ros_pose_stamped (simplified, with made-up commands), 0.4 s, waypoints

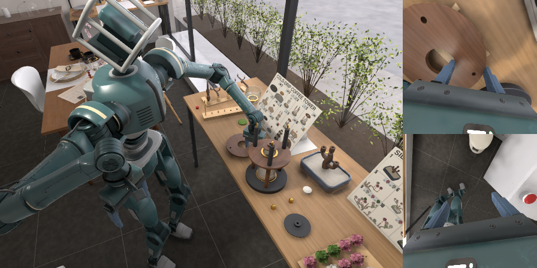R 268 -369 431, 0 0 -100, -12 -99 0, 97. L 432 378 30, 0 1 -100, 98 -19 0, 65. Base. Camera 651 -659 1053, -34 67 -66, 91 40 -7
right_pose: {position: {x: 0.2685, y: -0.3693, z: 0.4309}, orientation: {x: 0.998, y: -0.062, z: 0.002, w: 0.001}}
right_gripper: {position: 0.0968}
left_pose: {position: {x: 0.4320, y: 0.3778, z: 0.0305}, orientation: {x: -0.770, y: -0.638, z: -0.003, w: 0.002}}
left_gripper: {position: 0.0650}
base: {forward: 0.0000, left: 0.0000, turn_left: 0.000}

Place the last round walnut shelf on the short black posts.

right_pose: {position: {x: 0.2683, y: -0.3694, z: 0.4309}, orientation: {x: 0.998, y: -0.062, z: 0.002, w: 0.001}}
left_pose: {position: {x: 0.4366, y: 0.3736, z: 0.0905}, orientation: {x: -0.798, y: -0.602, z: -0.002, w: 0.004}}
left_gripper: {position: 0.0552}
base: {forward: 0.0004, left: -0.0005, turn_left: 0.001}
